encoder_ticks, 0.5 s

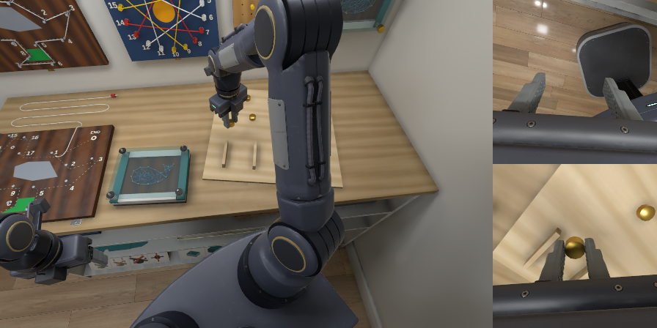R joints -8 33 -25 94 -8 51 -17, 486 -310 101, 0 0 -100, 16 -99 0, 24. L joints -3 9 6 131 -29 47 10, 311 200 121, 0 0 -100, -35 -94 0, 72. Torso joints 511. Base. Head -36 58. Camera 28 -41 690, 43 -31 -85, -59 -81 0
1957,2420,1764,3115,1956,2633,1850,24,2015,2147,2115,3541,1718,2584,2157,72,511,0,0,2048,1639,2710

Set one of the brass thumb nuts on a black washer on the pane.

1984,2431,1930,3119,1843,2650,1398,16,2015,2147,2115,3541,1718,2584,2157,72,512,0,0,2048,1640,2709
